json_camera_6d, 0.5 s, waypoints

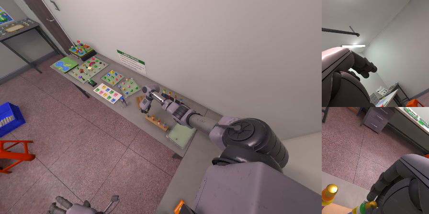R -121 36 925, 0 49 87, -74 58 -33, 9, tips 14 34 124, 21 58 125, 5 57 125, -11 40 63, -27 38 56. L -378 407 457, -77 14 63, 58 56 59, 96, tips 15 12 123, 26 -105 124, 5 -106 125, -16 -106 122, -40 -102 103. Base. Camera 983, 0 -50 -87
{"right": {"position": [-0.121, 0.036, 0.925], "rotation": [0.672, 0.644, -0.365, -0.740, 0.583, -0.334], "gripper": 0.009, "thumb": [0.014, 0.034, 0.124], "index": [0.021, 0.058, 0.125], "middle": [0.005, 0.057, 0.125], "ring": [-0.011, 0.040, 0.063], "little": [-0.027, 0.038, 0.056]}, "left": {"position": [-0.378, 0.407, 0.457], "rotation": [0.268, -0.820, 0.506, 0.581, 0.557, 0.594], "gripper": 0.096, "thumb": [0.015, 0.012, 0.123], "index": [0.026, -0.105, 0.124], "middle": [0.005, -0.106, 0.125], "ring": [-0.016, -0.106, 0.122], "little": [-0.040, -0.102, 0.103]}, "base": [0.000, 0.000, 0.000]}

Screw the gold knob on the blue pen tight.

{"right": {"position": [-0.119, 0.040, 0.925], "rotation": [-0.292, 0.829, -0.476, -0.956, -0.251, 0.149], "gripper": 0.000, "thumb": [0.017, 0.048, 0.119], "index": [0.020, 0.050, 0.123], "middle": [0.005, 0.052, 0.123], "ring": [-0.011, 0.041, 0.057], "little": [-0.027, 0.039, 0.053]}, "left": {"position": [-0.377, 0.408, 0.457], "rotation": [0.268, -0.819, 0.507, 0.581, 0.557, 0.593], "gripper": 0.096, "thumb": [0.015, 0.012, 0.123], "index": [0.026, -0.105, 0.124], "middle": [0.005, -0.106, 0.125], "ring": [-0.016, -0.106, 0.122], "little": [-0.040, -0.102, 0.103]}, "base": [0.000, 0.000, 0.000]}
